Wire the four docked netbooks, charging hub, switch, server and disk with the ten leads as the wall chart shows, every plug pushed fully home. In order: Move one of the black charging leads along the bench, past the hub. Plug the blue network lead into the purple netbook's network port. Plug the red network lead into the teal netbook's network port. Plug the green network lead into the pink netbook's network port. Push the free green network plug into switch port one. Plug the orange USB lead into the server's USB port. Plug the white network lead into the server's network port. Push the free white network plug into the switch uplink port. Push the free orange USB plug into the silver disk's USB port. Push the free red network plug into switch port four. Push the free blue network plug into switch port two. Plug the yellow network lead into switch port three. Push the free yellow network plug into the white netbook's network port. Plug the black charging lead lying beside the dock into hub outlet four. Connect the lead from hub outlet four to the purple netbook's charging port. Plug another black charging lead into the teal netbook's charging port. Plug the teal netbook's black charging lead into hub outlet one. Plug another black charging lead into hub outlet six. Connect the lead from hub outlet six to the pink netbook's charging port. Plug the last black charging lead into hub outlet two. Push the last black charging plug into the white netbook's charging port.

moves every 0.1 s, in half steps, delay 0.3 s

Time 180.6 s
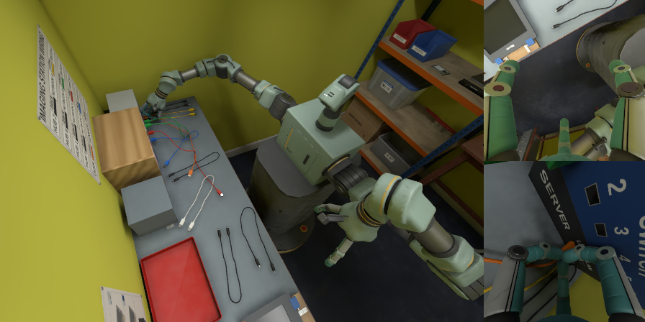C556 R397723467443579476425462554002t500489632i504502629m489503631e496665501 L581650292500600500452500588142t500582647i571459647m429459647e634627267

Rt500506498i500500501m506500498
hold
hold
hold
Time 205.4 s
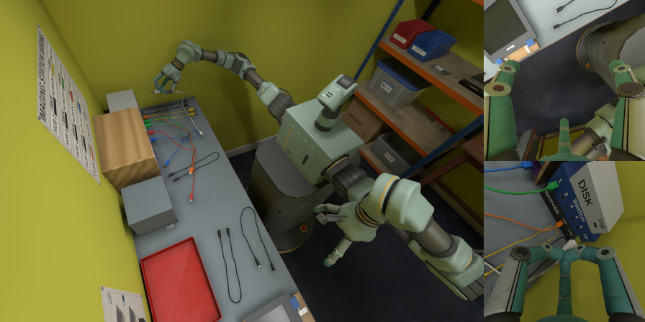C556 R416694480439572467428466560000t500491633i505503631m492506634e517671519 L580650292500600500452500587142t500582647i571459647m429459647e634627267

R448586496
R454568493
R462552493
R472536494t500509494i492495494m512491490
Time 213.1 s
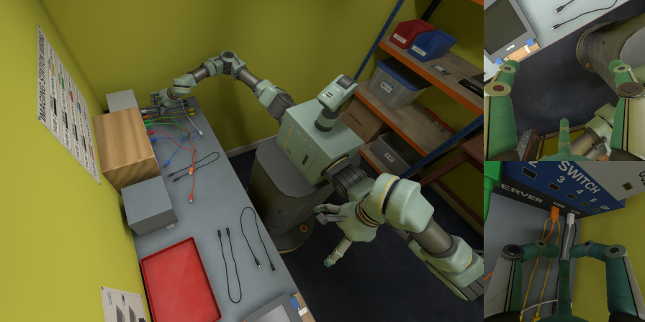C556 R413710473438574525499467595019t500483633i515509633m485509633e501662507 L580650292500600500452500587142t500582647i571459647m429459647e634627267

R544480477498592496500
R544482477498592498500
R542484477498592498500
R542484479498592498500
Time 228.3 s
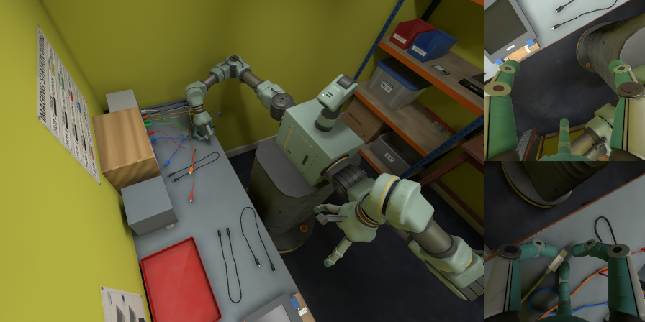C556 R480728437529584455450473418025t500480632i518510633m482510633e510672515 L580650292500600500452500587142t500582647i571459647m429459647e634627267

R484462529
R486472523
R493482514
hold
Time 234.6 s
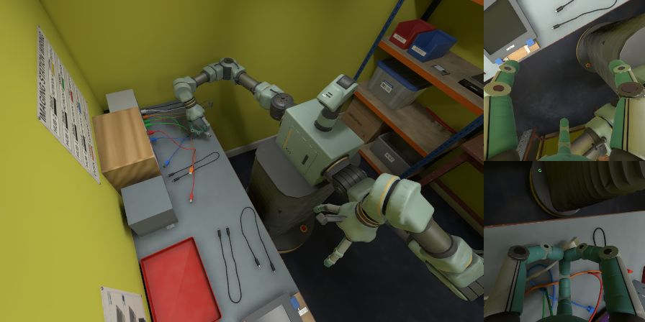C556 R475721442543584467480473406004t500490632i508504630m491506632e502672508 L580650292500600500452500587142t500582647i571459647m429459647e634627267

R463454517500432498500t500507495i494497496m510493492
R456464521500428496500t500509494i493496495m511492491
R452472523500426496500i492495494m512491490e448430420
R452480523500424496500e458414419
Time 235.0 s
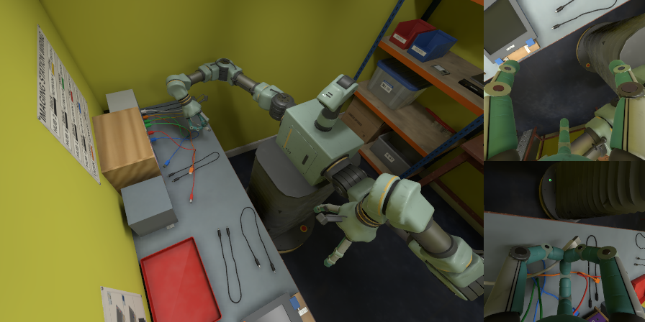C556 R473713443551583478504472404001t500491632i506503630m492506633e496670502 L580650292500600500452500587142t500582647i571459647m429459647e634627267

R452484525500422498500t500510494
R454488527502422498500
R456490527502422498500
R458492525502424498500
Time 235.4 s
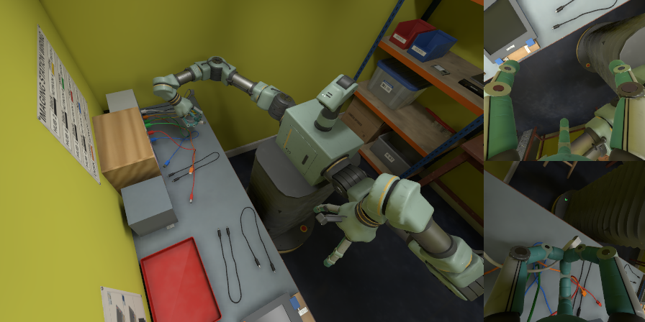C556 R465708447557582500542471414001t500491632i505503630m492506633e487660490 L580650292500600500452500587142t500582647i571459647m429459647e634627267

R458492525502424498500
R460492523502424498500
R460492523502422498500
R462494523502422498500t500510493i491494493m513490489e496482476
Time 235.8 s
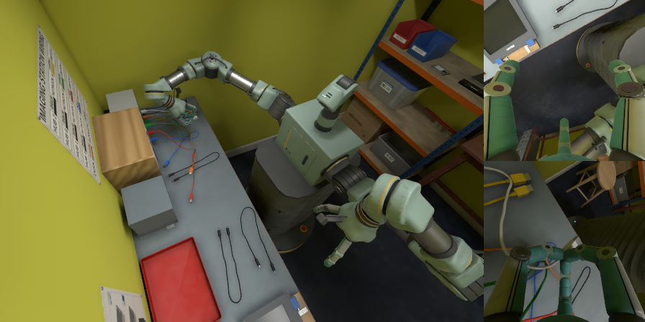C556 R458707452553581525574471439001t500492633i505504630m492507633e483649478 L580650292500600500452500587142t500582647i571459647m429459647e635627267

R462494523502422498500t500507495i494496496m509492492
R464494523504424498500
R464494523504424500500m510492492
R464494521504424500500
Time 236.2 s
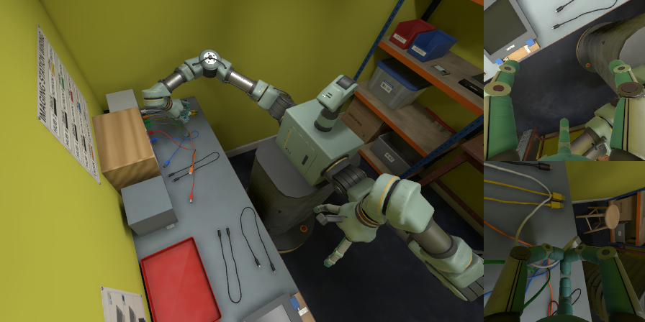C556 R450706456538580546592470476001t500492633i505504630m492507633e482643472 L580650292500600500452500587142t500582647i571459647m429459647e635627267

R464494523504424500500
R464494523504424500500
R466494526502424500500
R466494526502424500500
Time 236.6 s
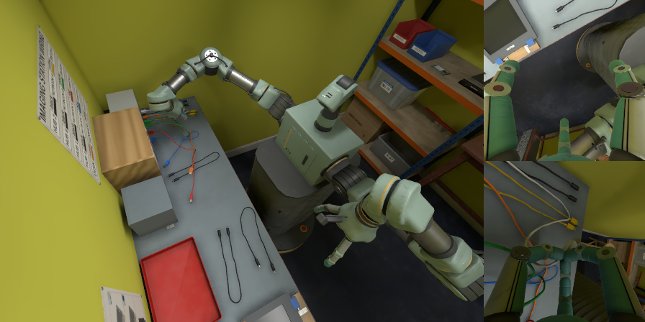C556 R443705461516579560594469516001t500491633i505503630m492507633e483641473 L580650292500600500452500587142t500582647i571459647m429459647e635628267

R464494527502424502500
R464494527504424502500e531520568
R464494527504424502500e535536577
R462494527502424502500e540552585
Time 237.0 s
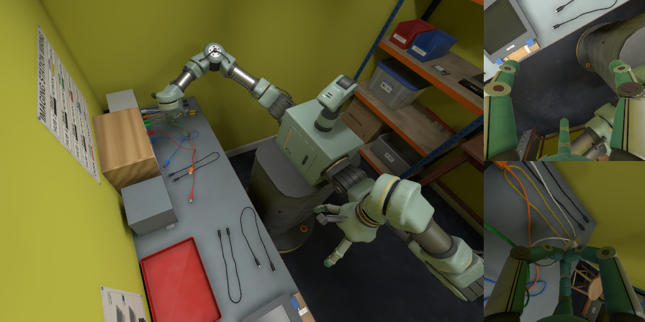C556 R436705465489578562579468553001t500491633i505503630m492507633e487640480 L580650292500600500452500587142t500582647i571459647m429459647e635628267

R462494529502424504500e544570587
R460492531502424504500e550580588
R460492531502424504500e552586582
R457492535502426504500
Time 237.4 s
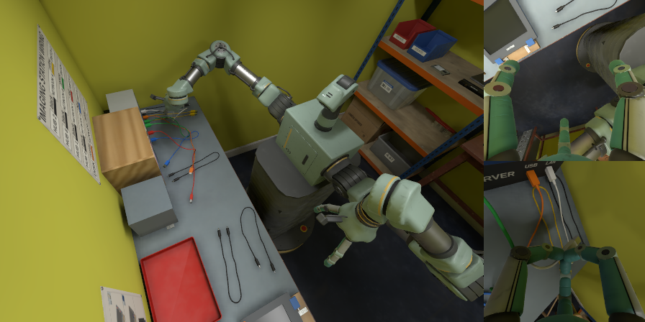C556 R429704469463577553549468581001t500491633i505503630m492507633e493644493 L580650292500600500452500587142t500582647i571459647m429459647e635627267

R455494535502424504500
R453496537502424506500
R451498535502424506500t500508494
R450500532500428506500t500509494i492495494m511491490
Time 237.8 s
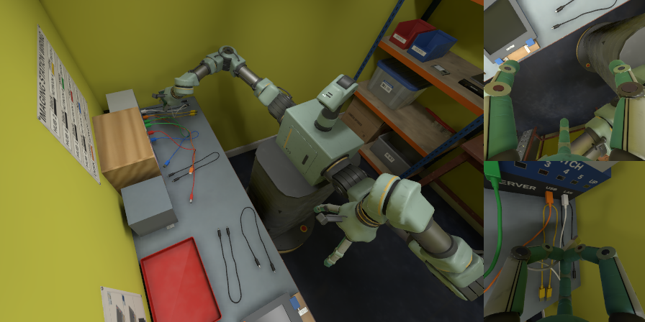C556 R423704472445576536516468593001t500491633i505503630m492507634e502657507 L580650292500600500452500587142t500582647i571459647m429459647e634627267

R450500530500432504500t500510493i491495493m513491489
R452502527500440504500i491494492m513490488
R454504523500448504500
R461504519500456504500t500508495i494496496m510492492
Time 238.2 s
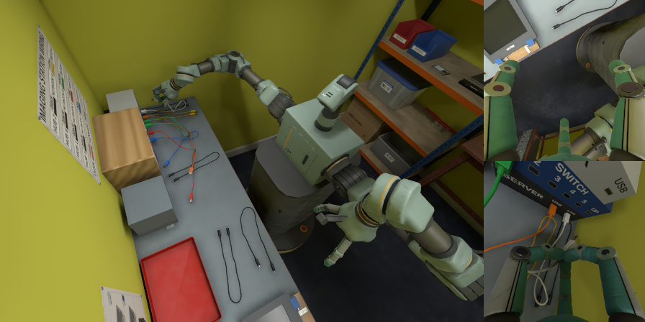C556 R413704478434574507472467590001t500491633i505503630m492506634e510666514 L580650292500600500452500587142t500582647i571459647m429459647e634627267

R465506516500464504500
R467508512500474504500
R465514510
R466514506500492502500
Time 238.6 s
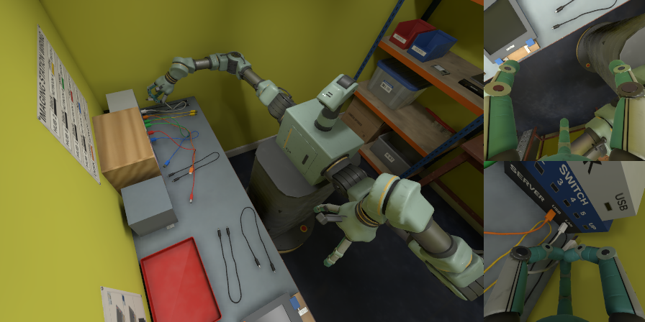C556 R406705481434574488448467579001t500491633i505503630m492507633e510667515 L580650292500600500452500587142t500582647i571459647m429459647e634627267

R470516506
R480510503
hold
R498498500
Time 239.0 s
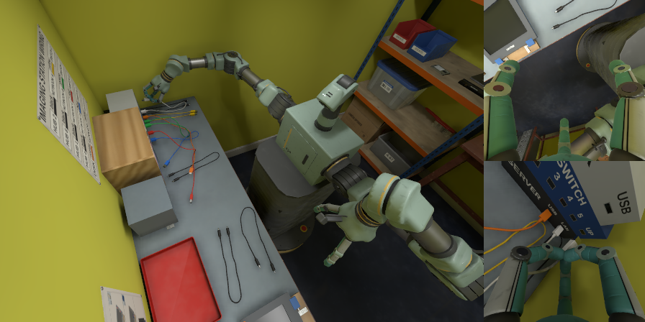C556 R399708483435573478438466571001t500492633i505503631m492507634e506665512 L580650292500600500452500587142t500582647i571459647m429459647e634627267

hold
hold
hold
hold
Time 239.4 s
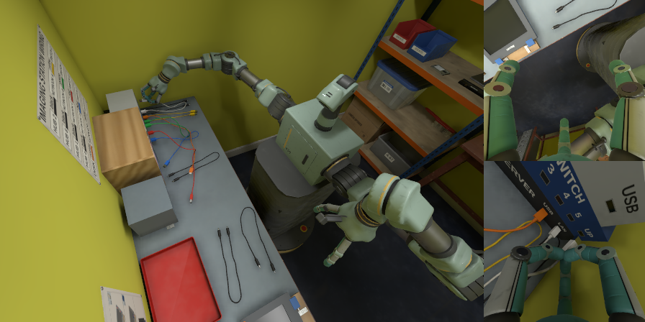C556 R396709483435573477437466570001t500492633i505503631m492506634e504664510 L580650292500600500452500587142t500582647i571459647m429459647e634627267

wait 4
R500494498502498496500
R496492496504494494500
R494492494507494492500
R492492493506494494500t500509493i492495494m511491490
R492496495t500510493i491495493m513491489
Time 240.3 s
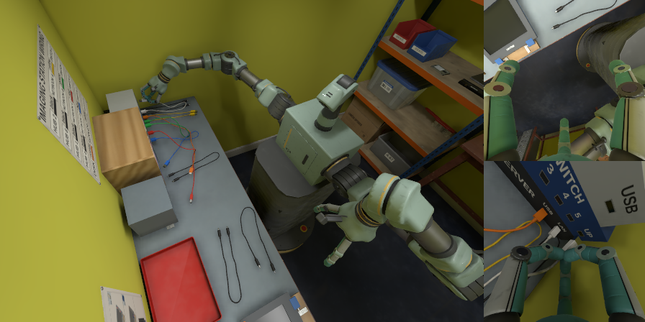C556 R396709483435573477437466570001t500491633i505503631m492506634e504664509 L580650292500600500452500587142t500582647i571459647m429459647e634627267

R494498498t500508494i494496495m510492491
R496500500t500509493i492495494m511491490
R498500502t500510493i491495493m513491489
R498500502t500511492i490494492m514490488
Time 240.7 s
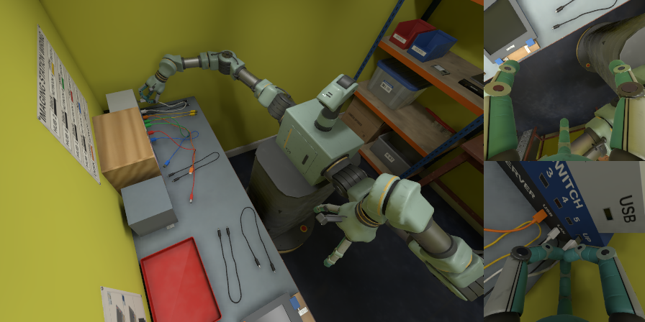C556 R395709482439576478434466567000t500492633i505503631m492506634e501662506 L580650292500600500452500587142t500582647i571459647m429459647e634627267

R496500504
R496498502500498500500
R494498500
R492496499
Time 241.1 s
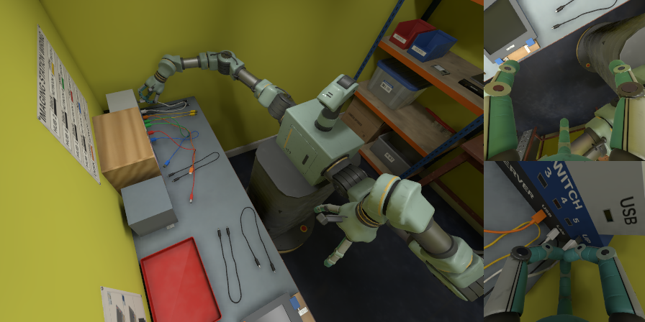C556 R394709482439576478434466567000t500491634i505503631m492506634e500662505 L580650292500600500452500587142t500582647i571459647m429459647e634627267

R500498500500500500500
R502498500500498500500
hold
hold
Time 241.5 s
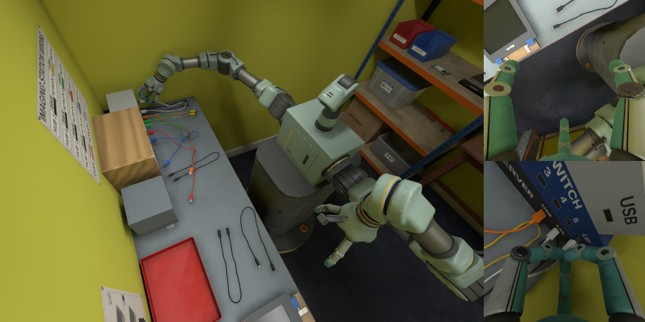C556 R394709482439576479434466567000t500491634i505503631m492506634e499661505 L580650292500600500452500587142t500582647i571459647m429459647e634627267

R500496500
hold
hold
R500496500500498502500
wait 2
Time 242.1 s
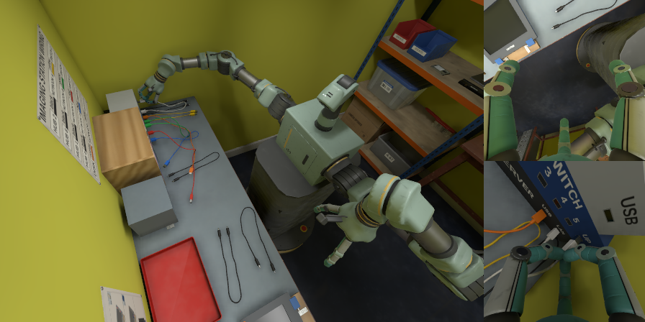C556 R394709482439576479434466567000t500491634i505503631m492506634e499661505 L580650292500600500452500587142t500582647i571459647m429459647e634627267

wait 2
R500496498498502504500
R500496496498504504500
R500496496498504504500
R498496496
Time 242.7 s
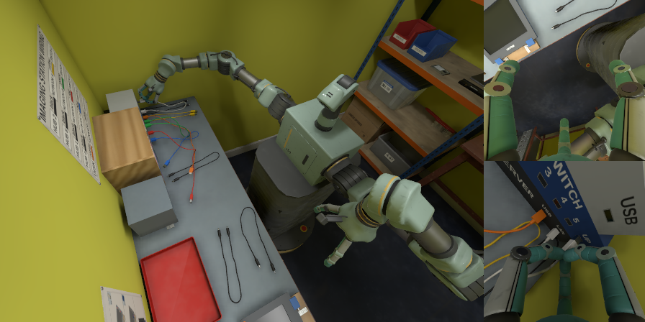C556 R394709482439576479434466567000t500491634i505503631m492506634e500662505 L580650292500600500452500587142t500582647i571459647m429459647e634627267

R496494496
R494494496500502502500
R492492495500508502500
R490494495500512502500
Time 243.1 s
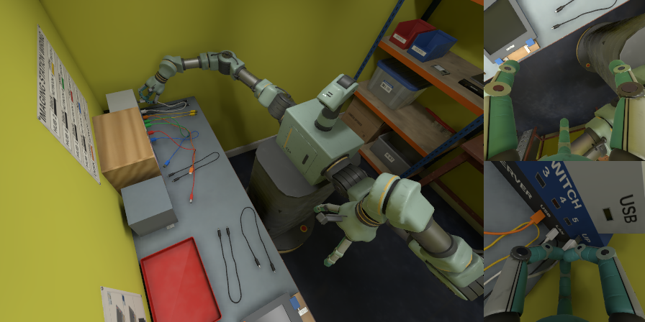C556 R394709482437575479436466569000t500491633i505503631m492506634e500662506 L580650292500600500452500587142t500582647i571459647m429459647e634627267

R488494497500514502500
R488494495500512502500
R500498500500500500500
hold
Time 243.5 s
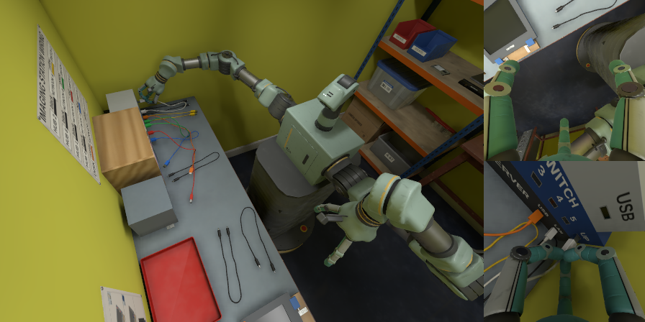C556 R394709483436575481438466571000t500491633i505503631m492506634e500662506 L580650292500600500452500588142t500582647i571459647m429459647e634627267

hold
hold
hold
hold
